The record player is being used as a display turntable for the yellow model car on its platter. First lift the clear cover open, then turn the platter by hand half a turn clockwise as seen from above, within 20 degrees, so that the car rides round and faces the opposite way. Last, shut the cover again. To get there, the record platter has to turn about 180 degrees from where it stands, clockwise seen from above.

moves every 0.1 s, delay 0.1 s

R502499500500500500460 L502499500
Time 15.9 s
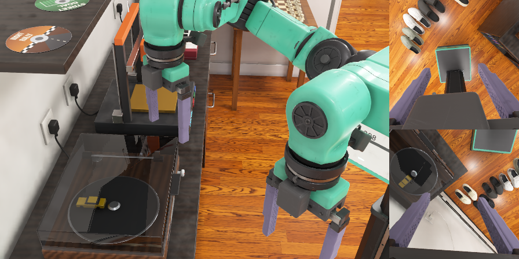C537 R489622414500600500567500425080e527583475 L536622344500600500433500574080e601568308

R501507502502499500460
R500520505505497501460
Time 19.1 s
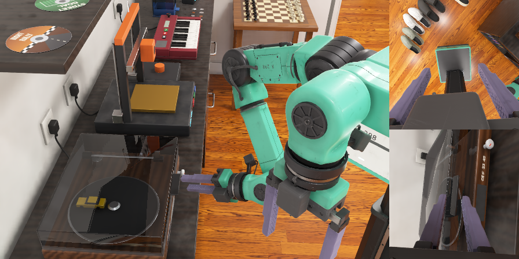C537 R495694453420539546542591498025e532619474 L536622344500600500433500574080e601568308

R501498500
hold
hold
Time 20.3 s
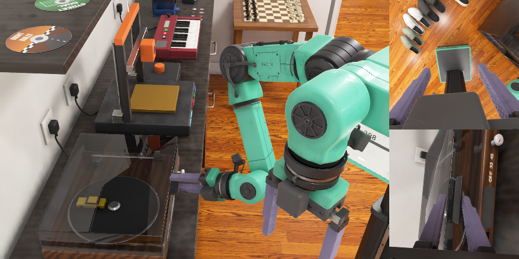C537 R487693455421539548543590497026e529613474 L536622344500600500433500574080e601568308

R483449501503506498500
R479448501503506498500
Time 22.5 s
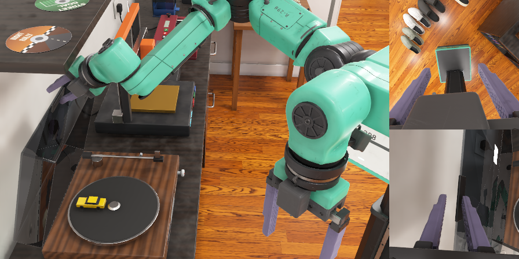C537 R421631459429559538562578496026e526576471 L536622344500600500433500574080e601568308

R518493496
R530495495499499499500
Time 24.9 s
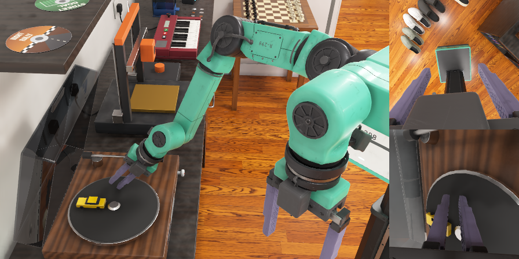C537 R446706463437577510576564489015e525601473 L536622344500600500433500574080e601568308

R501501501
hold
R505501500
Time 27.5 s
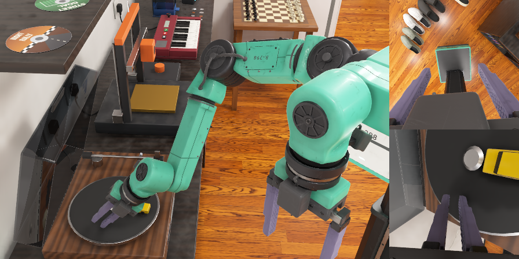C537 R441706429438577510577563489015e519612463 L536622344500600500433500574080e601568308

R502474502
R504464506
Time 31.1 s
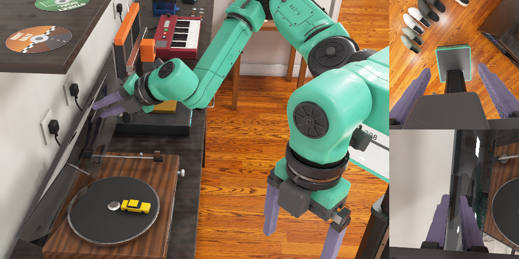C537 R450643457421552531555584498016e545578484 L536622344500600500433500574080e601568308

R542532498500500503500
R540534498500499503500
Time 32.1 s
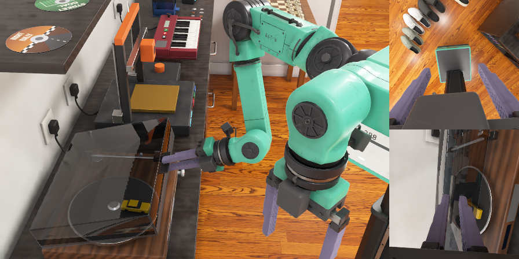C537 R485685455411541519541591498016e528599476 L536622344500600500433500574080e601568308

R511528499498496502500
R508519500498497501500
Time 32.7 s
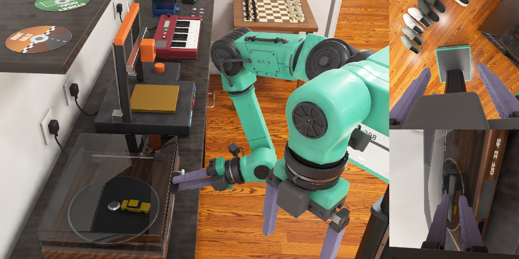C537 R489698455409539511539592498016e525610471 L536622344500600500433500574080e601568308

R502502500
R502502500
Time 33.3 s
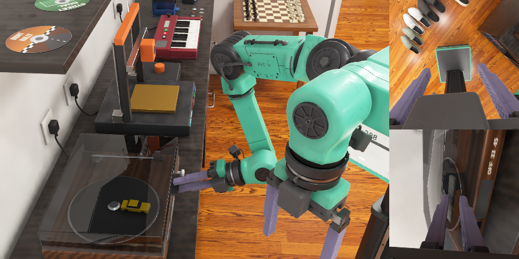C537 R489699455408538511538593498017e525611471 L536622344500600500433500574080e601568308

R525490498500500499540
R533480499500500499540e507493509
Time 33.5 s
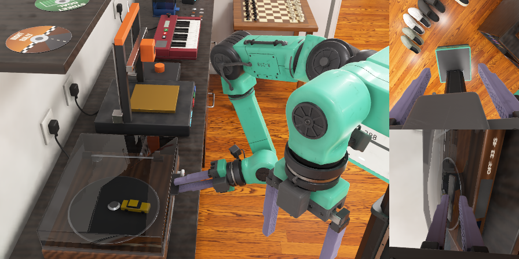C537 R492698455408539511539592498042e525610471 L536622344500600500433500574080e601568308

R537474499500499500523
R531475500
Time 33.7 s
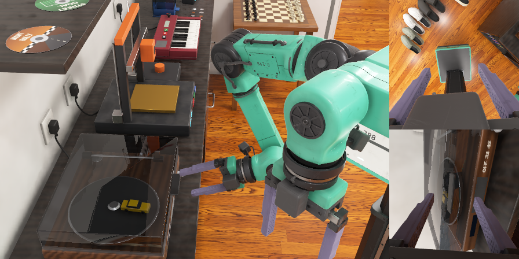C537 R500694455409540511540592498079e527608474 L536622344500600500433500574080e601568308

R521480500500500501500
R511489500
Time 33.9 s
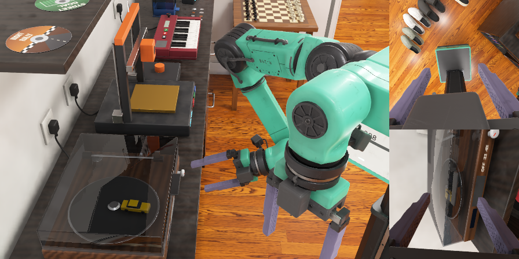C537 R506689455409539510539592498079e527607475 L536622344500600500433500574080e601568308

hold
hold
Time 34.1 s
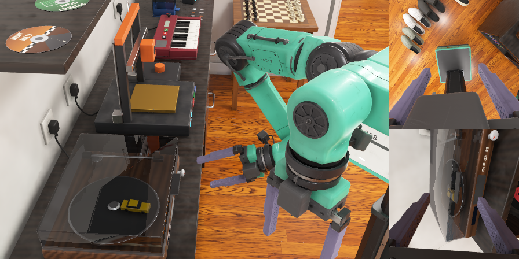C537 R508687455409539510539592498079e527607475 L536622344500600500433500574080e601568308

hold
hold
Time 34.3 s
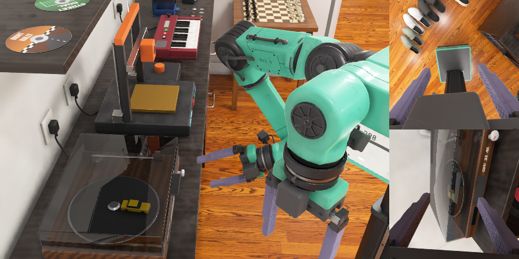C537 R507687455409539510539592498079e527607475 L536622344500600500433500574080e601568308

hold
R502499499
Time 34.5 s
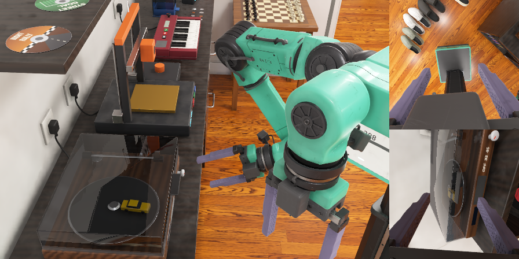C537 R508687455408539510539592498079e527607475 L536622344500600500433500574080e601568308

hold
R502499500
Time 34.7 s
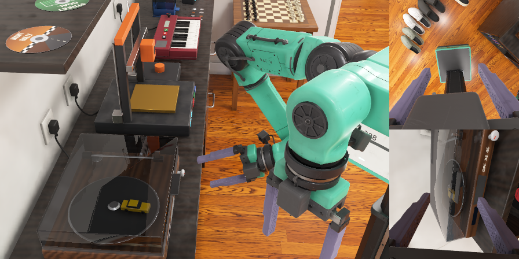C537 R508687455408539510539592498079e527607475 L536622344500600500433500574080e601568308

hold
L502499500
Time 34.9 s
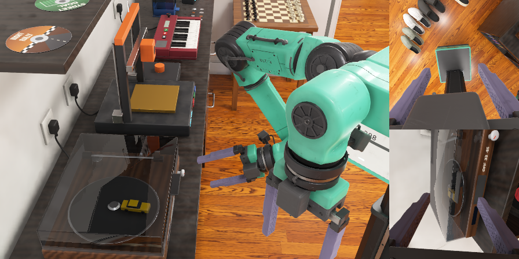C537 R508687455408539510539592498079e527607475 L536622344500600500433500574080e601568308

hold
hold
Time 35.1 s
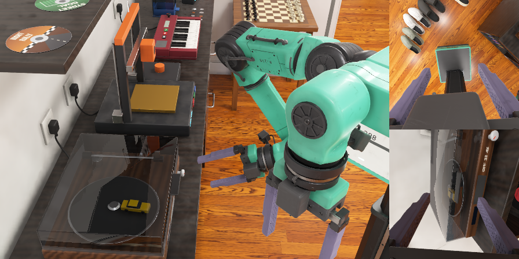C537 R508687455408539510539592498079e527607475 L536622344500600500433500574080e601568308

hold
hold
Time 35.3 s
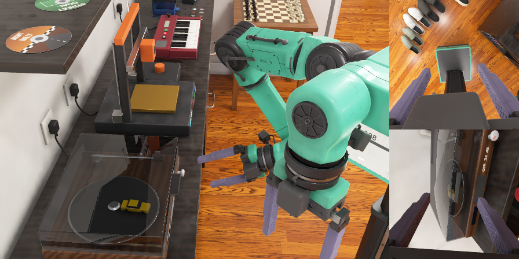C537 R508687455408539510539592498079e527607475 L536622344500600500433500574080e601568308

done
